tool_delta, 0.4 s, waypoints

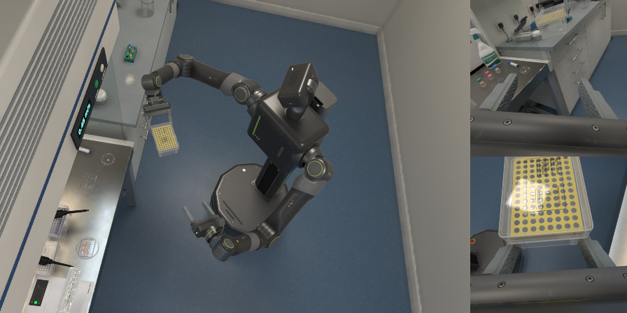R -87 1404 863, 25 69 -67, -94 0 -35, 77. L 75 1388 515, -52 20 83, 82 38 43, 82. Camera 2479, 15 87 47, 99 -17 0

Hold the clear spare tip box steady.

R585496554501500500490 L588511539489497528496
